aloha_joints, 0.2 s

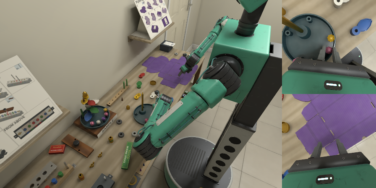R joints 54 70 -106 130 18 -69 -71, 383 -355 81, 38 -18 -91, -43 -90 0, 50. L joints 38 47 -89 123 24 -59 -142, 382 107 46, 29 -31 -90, -75 -67 -1, 23. Torso joints 784. Base. Camera 72 889 975, 37 -64 -67, -87 -50 0
[0.660, 0.813, -1.548, 2.141, 0.413, -1.033, -2.480, 0.21, 0.942, 1.228, -1.845, 2.263, 0.314, -1.207, -1.245, 0.45, 0.784, 0.000, 0.000, 0.000]

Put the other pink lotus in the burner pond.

[0.663, 0.811, -1.550, 2.138, 0.423, -1.037, -2.483, 0.34, 0.943, 1.228, -1.844, 2.263, 0.315, -1.207, -1.246, 0.45, 0.784, 0.000, 0.000, 0.000]
